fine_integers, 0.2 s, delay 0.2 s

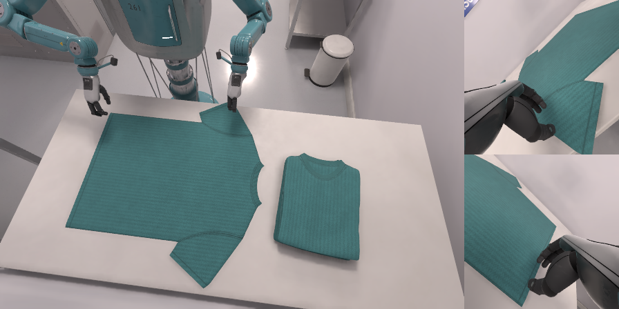R 415 -169 103, 0 0 -100, 100 0 0, 36, tips 15 22 124, 21 72 125, 4 73 125. L 317 334 85, 1 0 -100, -100 0 -1, 36, tips 15 -22 124, 21 -72 125, 4 -73 125. Base. Camera 884 389 860, -39 -4 -92, -12 99 1
41476,-16896,10257,-22198,-22209,48,3586,1508,2172,12398,2106,7227,12513,419,7289,12540,31745,33400,8487,-22191,22188,-62,3580,1517,-2173,12400,2106,-7226,12512,426,-7279,12538,0,0,0

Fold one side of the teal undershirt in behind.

40710,-18361,5934,-22212,-22203,34,3620,1522,2146,12389,2102,7260,12496,421,7296,12536,30543,31775,5693,-22188,22188,-68,3600,1530,-2147,12390,2102,-7212,12495,427,-7240,12606,1,2,0
